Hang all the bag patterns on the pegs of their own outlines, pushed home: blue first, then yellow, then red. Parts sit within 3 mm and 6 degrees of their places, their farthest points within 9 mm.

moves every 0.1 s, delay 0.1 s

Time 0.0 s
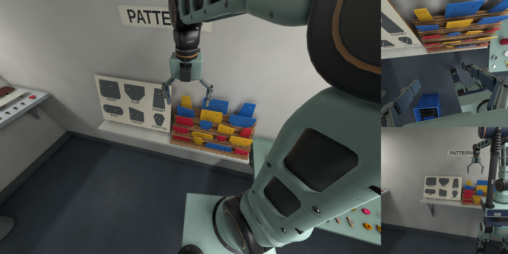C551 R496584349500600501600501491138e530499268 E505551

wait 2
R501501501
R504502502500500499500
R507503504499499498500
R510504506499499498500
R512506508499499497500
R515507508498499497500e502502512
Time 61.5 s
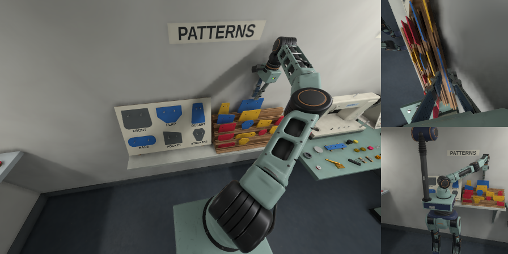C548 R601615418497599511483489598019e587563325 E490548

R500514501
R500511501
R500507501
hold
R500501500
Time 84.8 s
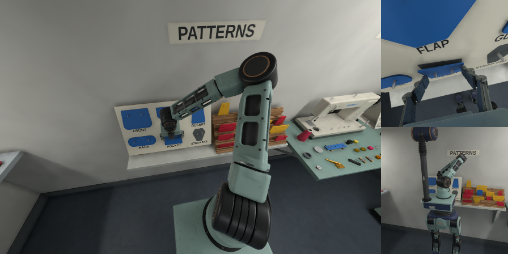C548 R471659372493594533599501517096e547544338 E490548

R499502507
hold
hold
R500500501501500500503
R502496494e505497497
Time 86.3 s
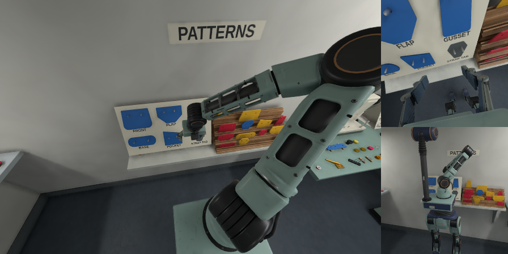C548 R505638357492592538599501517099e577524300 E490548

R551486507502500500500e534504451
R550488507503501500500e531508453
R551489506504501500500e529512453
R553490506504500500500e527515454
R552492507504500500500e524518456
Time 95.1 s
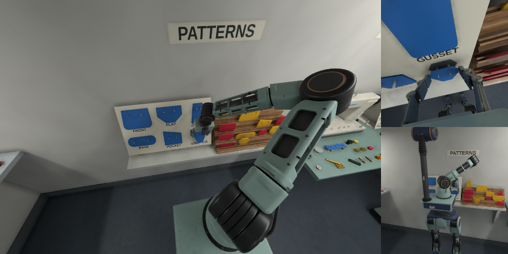C548 R514658377493594533599501517084e584545318 E490548

hold
R500500500500500500510
R500500500500500500509
hold
R500500500
R500498496
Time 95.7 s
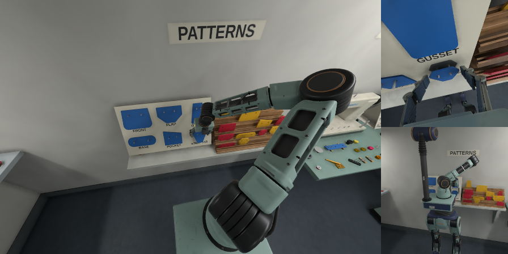C548 R514658378493594533599501517093e584545318 E490548

R502493489e504495491
R503491487e505493489
R502494492
R500498498
hold
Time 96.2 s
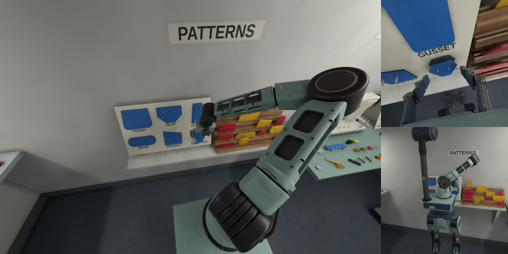C548 R515656373493594533599501517093e585543314 E490548

R500500499500500500473
hold
hold
hold
hold
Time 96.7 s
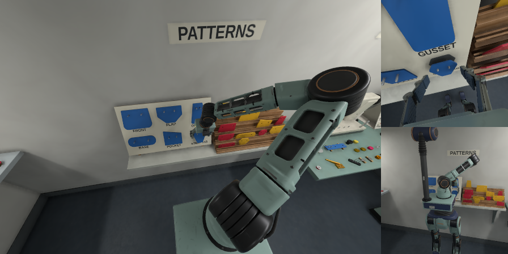C548 R515656373493594533599501517091e585543314 E490548

hold
hold
hold
R500501501
R499504507
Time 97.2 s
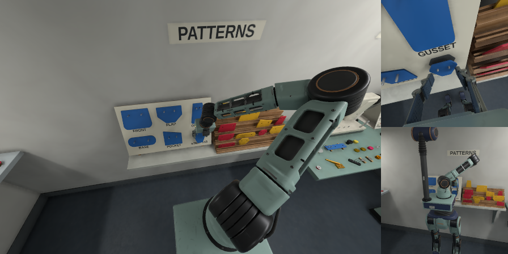C548 R515656373493594533599501517066e585543314 E490548

R498506513
R497507517
R497507517
R498505511
R498502508
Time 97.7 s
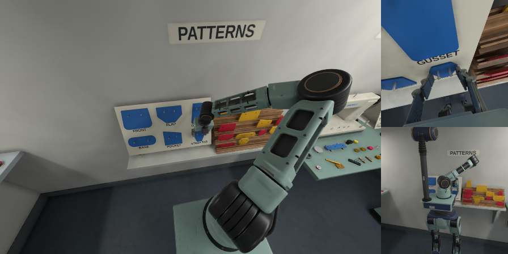C548 R514659379494595532599501517066e583546320 E490548

R499502508501500500497
R499502507501500500509
hold
hold
hold
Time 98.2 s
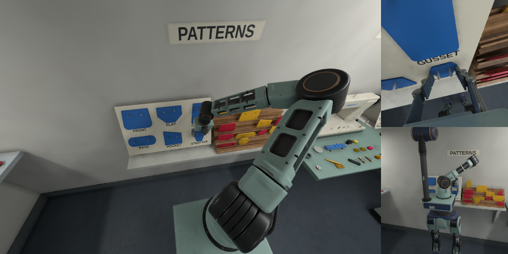C548 R514659380494595532599501517065e583546320 E490548

hold
R500499501501499501504
R501496494e506497491
R505490481501499500500e508490483
R509485470500498499460e509483475
R511482470500495499460e510481471
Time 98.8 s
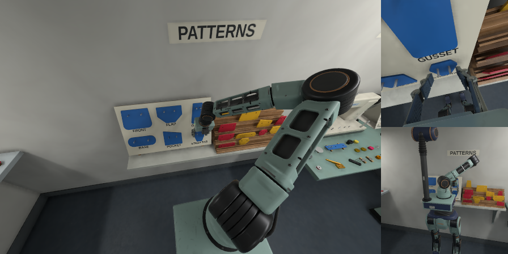C548 R516655373493594533598501518070e586542312 E490548

R512484474499493499460e510483469
R514485480498491498460e510487470
R516486484498489497465
R520485487498486497500
R526482488497483497500
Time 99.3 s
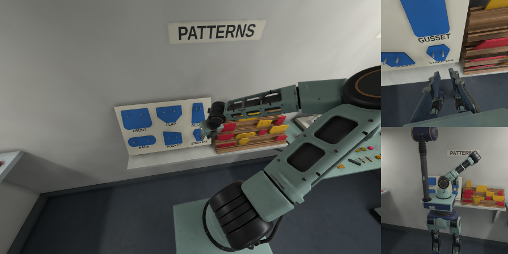C548 R523646362492595530594498534015e592535295 E490548

R530482492497482496500e521507466
R533482497497482496500e521513470
R534484502497482496500e519515476
R536485505497481496500e517516481
R538487508498481496500e513516487
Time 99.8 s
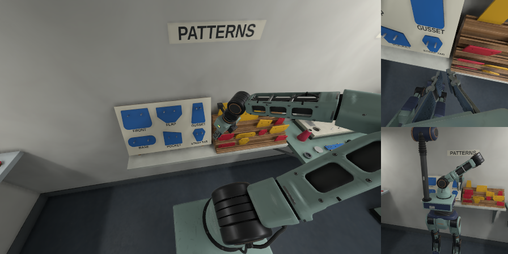C548 R541637360489597522577494563015e603541279 E490548

R539487511498482496500e511515492
R539489513498482495500e509515498
R538492515498482495500e507514503
R537494516498482496500e505513507
R537496517498481496500e504512510
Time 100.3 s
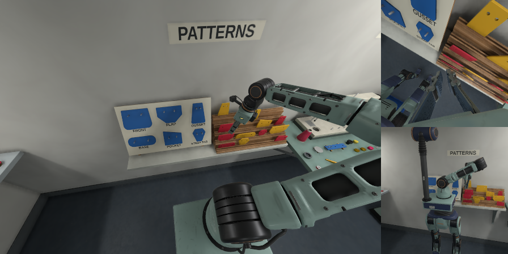C548 R562631366490598515551492586015e608550278 E490548

R536499517498482495500e503512513
R536501518498482495500e502513516
R533505518498482495500e501513517
R531508518498482495500
R528513517498482496500
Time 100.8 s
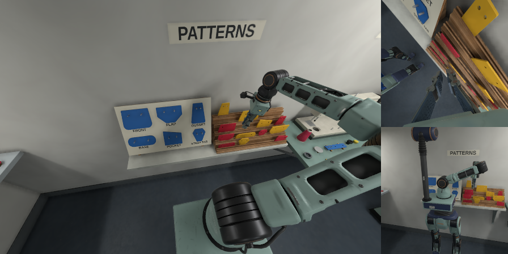C548 R581632376493599507518494598015e609557287 E490548

R524516515499483496500
R519518512499485496500
R514518509499488497500
R511522508500491497500e502516509
R509526507500492498500
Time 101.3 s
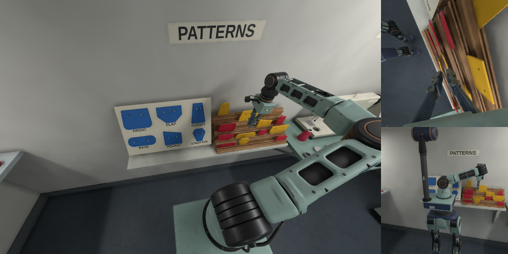C548 R592641382497600503490497599015e609565294 E490548

R506529505500495499500
R504529504500498499500
R502523503
R501514502
R500508500
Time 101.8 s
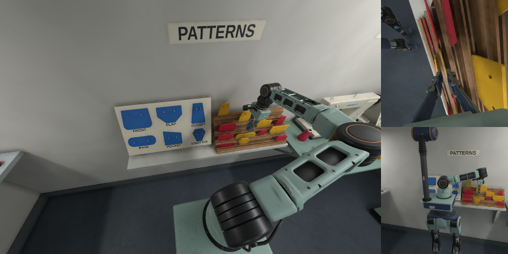C548 R595655385499600502483498599015e609571297 E490548

R500504500
R500502500
hold
hold
hold
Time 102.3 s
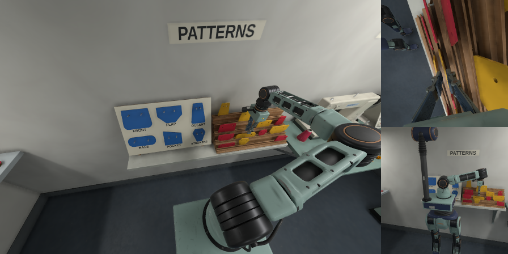C548 R595657385499600502484498599015e609572297 E490548

R500504501501500500500e502506498
R500509501502500500500
R500513501
R500515500
R500513501
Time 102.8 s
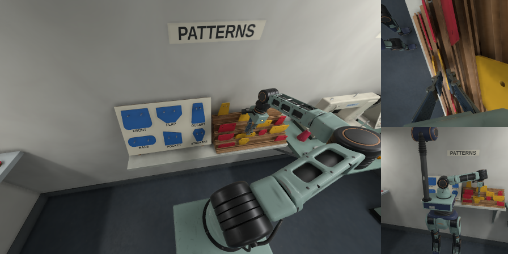C548 R595662385499600504484496599015e610575297 E490548

R500510501
R500506500
R500503500
R500501500
R500501500500499500492
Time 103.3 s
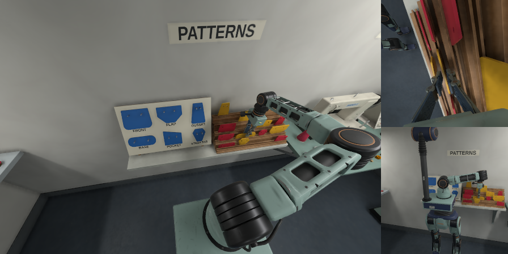C548 R595665385499600504484496599015e610576298 E490548

hold
R500500500500500500500
hold
hold
R500499501500500500497
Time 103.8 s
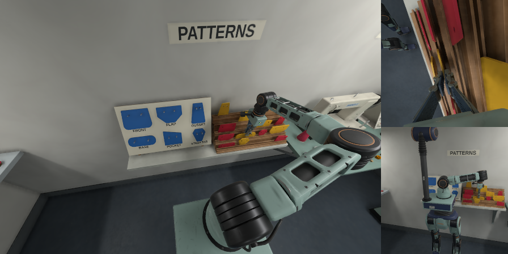C548 R595665385499600504483496598004e610576298 E490548

hold
hold
R500493500
R499484500e501495495
R497472499e500489495
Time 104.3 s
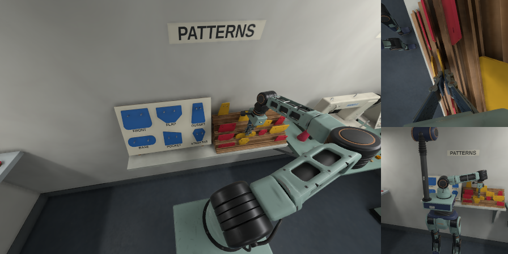C548 R595662385499600503483496599003e610575297 E490548

R494464498e499482493
R486458493e497475493
R476457489e496473492
R465463485e495475493
R458471482499500500500e495478494
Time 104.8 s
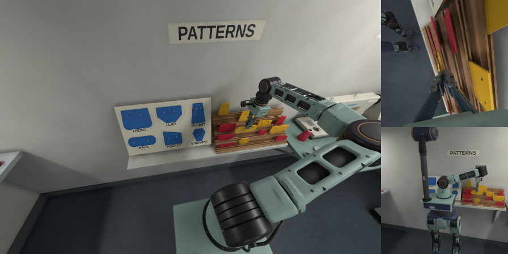C548 R584641381499600504483496598003e608562293 E490548

R454479481498500500500e494481498
R451485481e493483501
R449489481e491485505
R449491481e491487507
R449493481499500500500e490488510
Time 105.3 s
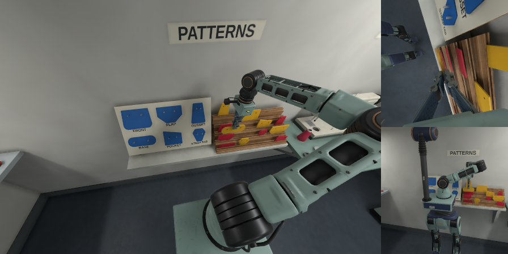C548 R557632370500600503483497599003e604553294 E490548

R448495481e488489514
R448497482498500501500
R447498483
R447499483e481490522
R448499482e480492523
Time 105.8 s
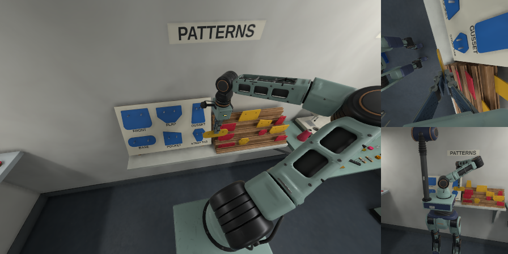C548 R528631360500600501483499599003e595546304 E490548

R449500483e476492525
R448501484499500500500e472491527
R447502485e468492529
R447503485e466494529
R448504485e464495528
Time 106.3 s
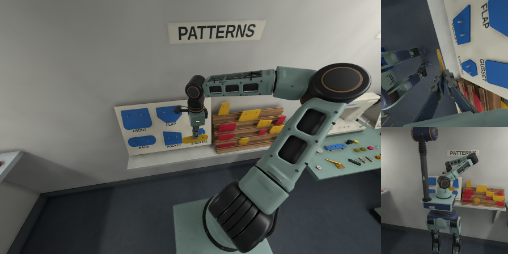C548 R500631351501600500483500599003e579541319 E490548

R446504486499500501500e460497528
R447505488e458499526
R447506488e456501524
R446507489e453503523
R446507491e452505521
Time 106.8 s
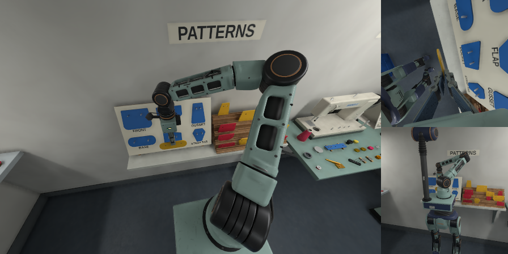C548 R470635344501600499483501599003e554540333 E490548

R446508493499500501500e451508518
R446510494e450511516
R446512498e451515514
R447514504500500501500e451518512
R451517513499500501500e455523510
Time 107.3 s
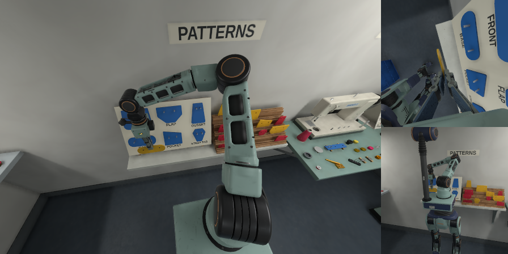C548 R441641342501600497484503599003e525548342 E490548

R456519520e460525508
R469518525e471525507
R481515527e483519505
R491511523
R496507515
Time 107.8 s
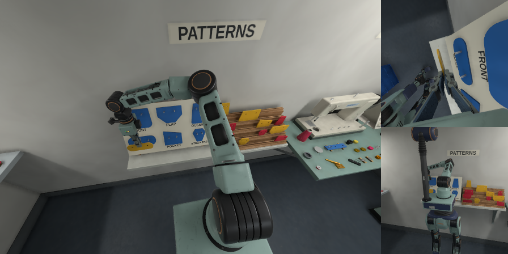C548 R425650354501600496484504599003e510559345 E490548

R499503509
R500502505
hold
R500500501
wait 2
R499502505
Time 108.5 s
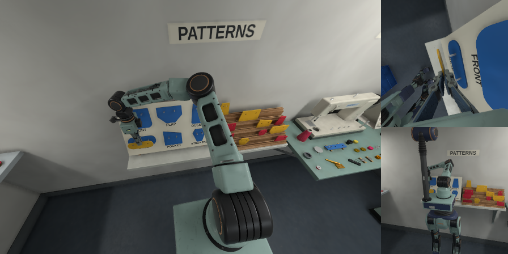C548 R425651356500600497484503599003e510560345 E490548

R498504510
R498505511
R498504508
R498501504
R499500502
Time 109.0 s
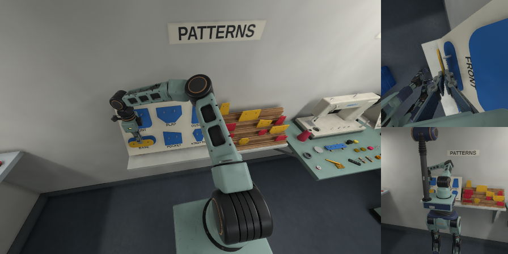C548 R424653361500600497484503599003e508562346 E490548

hold
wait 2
R500500500
hold
R500502503
R499503506
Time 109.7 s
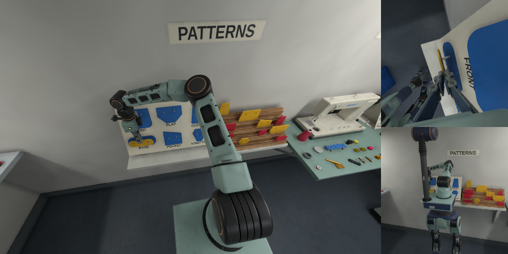C548 R424653362500600497484503599003e508563346 E490548

R499503506
R499502506500500500504
hold
hold
R500501502
